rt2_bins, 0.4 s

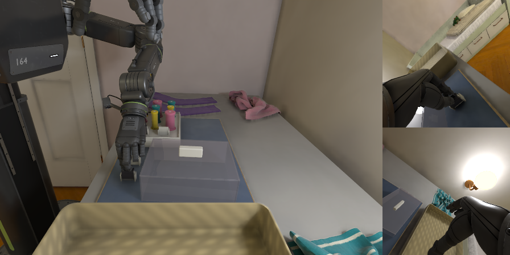R 502 -298 1134, 0 0 -100, 100 0 0, 81, tips 13 -10 103, 18 89 104, 3 90 105, -11 90 102, -24 88 86. L 437 -172 834, 2 -10 -99, -18 98 -11, 1, tips 12 -31 105, 20 -44 106, 5 -45 105, -8 -34 55, -18 -33 50. Base. Camera 630 -569 1143, -10 90 -43, 99 13 5

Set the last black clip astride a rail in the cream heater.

0 128 128 128 128 128 128 0 128 128 128 128 128 128 128 128 128 128 128 128 128 128 128 129 132 154 129 127 128 255 129 119 125 127 133 126 128 133 126 128 128 126 129 128 126 128 128 128
